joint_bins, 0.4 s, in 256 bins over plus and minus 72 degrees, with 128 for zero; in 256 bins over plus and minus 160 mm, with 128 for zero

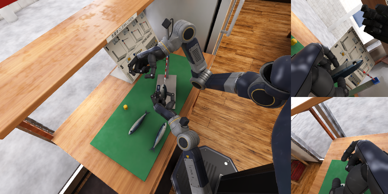R joints 22 60 -20 100 68 -93 64, 503 -51 296, -13 88 -46, 99 8 -13, 25, tips 16 19 107, 16 75 108, 7 43 74, -10 40 66, -21 39 59. L joints -19 2 -28 114 -38 -28 127, 434 -121 164, 37 -93 8, -93 -37 0, 13, tips 17 -27 107, 17 -66 108, 6 -45 63, -10 -43 56, -22 -42 51. Torso joints 466. Base. Camera 262 224 695, 36 -43 -83, -85 -51 -10

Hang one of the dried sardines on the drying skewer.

128 128 128 128 128 128 128 68 128 128 128 128 128 128 128 128 128 128 128 128 128 128 128 125 132 127 121 116 130 142 0 128 128 128 128 128 128 128 128 128 128 128 128 128 128 128 128 128 128 128
